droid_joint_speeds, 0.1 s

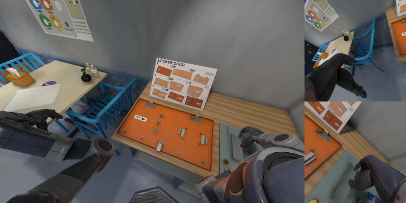R joints 50 12 24 109 21 -92 -40, 280 -525 86, 0 0 -100, 88 -48 0, 19, tips 15 23 125, 15 71 125, 6 43 74, -10 40 66, -22 39 59. L joints -12 50 55 113 -17 -114 -53, 449 350 222, 0 0 -100, -100 0 0, 96, tips 15 12 123, 21 -106 124, 4 -106 125, -13 -107 122, -28 -104 102. Torso joints 606. Base. Camera 111 -16 668, 67 -13 -73, -19 -98 0

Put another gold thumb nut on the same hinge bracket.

[0.56, 0.25, 0.28, -0.51, 0.27, -0.23, -0.97, 0.80, 0.000, 0.000, 0.000, 0.000, 0.000, 0.000, 0.000, 0.000, 0.000, 0.000, 0.000, 0.000, 0.000, 0.000, 0.000, 0.00, 0.00, 0.00, 0.00, 0.00, 0.00, 0.00, 0.00, 0.000, 0.000, 0.000, 0.000, 0.000, 0.000, 0.000, 0.000, 0.000, 0.000, 0.000, 0.000, 0.000, 0.000, 0.000, 0.000, 0.000, 0.000, 0.00]
